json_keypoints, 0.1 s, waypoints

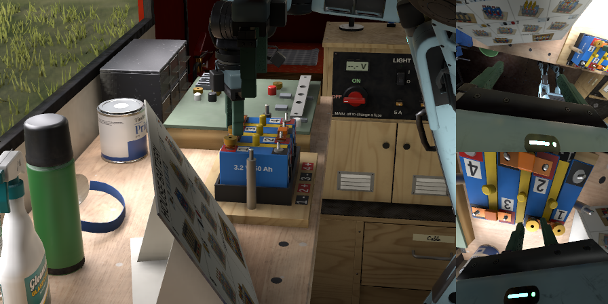R 458 30 149, 0 0 -100, -43 90 0, 33. L 375 339 346, 0 0 -100, 0 -100 0, 110. Base. Camera 228 1389 669, 16 -91 -39, -99 -17 -2
{"right": {"points": [457.8, 29.8, 268.7, 469.9, 6.0, 148.7, 447.0, 54.1, 148.7]}, "left": {"points": [375.3, 338.9, 465.7, 375.2, 273.8, 345.7, 375.1, 403.8, 345.6]}, "base": [0.0, 0.0, 0.000]}

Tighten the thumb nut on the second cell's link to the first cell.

{"right": {"points": [458.1, 30.7, 268.5, 467.3, 25.1, 148.5, 449.8, 35.3, 148.4]}, "left": {"points": [375.3, 338.9, 465.2, 375.3, 273.8, 345.2, 375.3, 403.8, 345.2]}, "base": [-0.1, 0.4, 0.000]}
